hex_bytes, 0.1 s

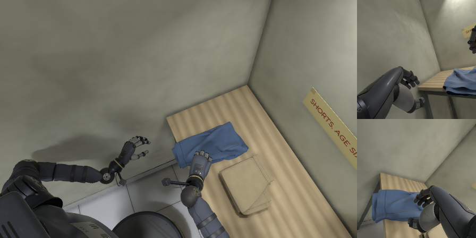R -7 1000 302, 4 94 34, 29 -33 90, 40, tips 15 19 124, 21 74 125, 5 74 125, -12 75 121, -28 76 109. L -248 1066 405, 71 57 42, -20 73 -65, 36, tips 15 -21 124, 21 -72 126, 4 -72 125, -13 -73 122, -28 -75 109. Base. Camera 1916, -8 89 46, 100 9 0

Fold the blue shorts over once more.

79F8648198657CB77795B800800800800800800800800800800800800800800800800800800800800800A0D800800800800800800800800800800800800800800800800800800
